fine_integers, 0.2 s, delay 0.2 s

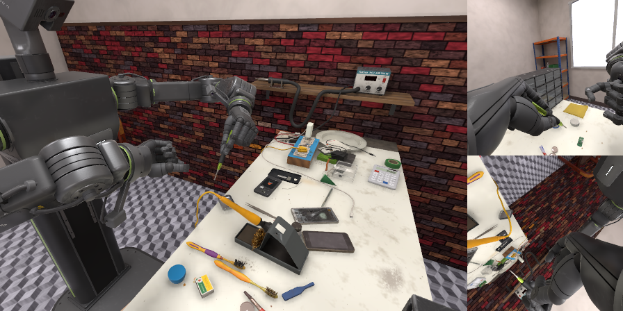R 490 0 314, 61 76 -23, -79 54 -29, 16, tips 14 20 91, 14 59 92, 5 37 62, -8 34 56, -18 33 50. L 539 76 326, -10 -70 -70, -80 48 -37, 0, tips 13 -29 104, 14 -46 106, 5 -38 53, -8 -34 48, -17 -32 45. Camera 762 -319 558, -40 78 -48, 89 46 0
49019,33,31431,-10277,15101,4230,1552,1398,1956,9082,1416,5863,9172,543,3674,6213,-834,3383,5568,-1809,3321,4989,53919,7648,32598,11031,-23160,8954,3,1269,-2906,10430,1392,-4571,10580,532,-3768,5295,-804,-3425,4805,-1705,-3162,4530

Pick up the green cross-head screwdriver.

48557,-574,31640,-10339,15101,4282,1535,1416,1886,9121,1474,5886,9174,545,3609,6197,-838,3386,5538,-1756,3305,4986,54016,7750,32566,11029,-23134,8953,0,1601,-4934,9616,1757,-2471,9576,532,-3772,5290,-817,-3435,4769,-1693,-3231,4507
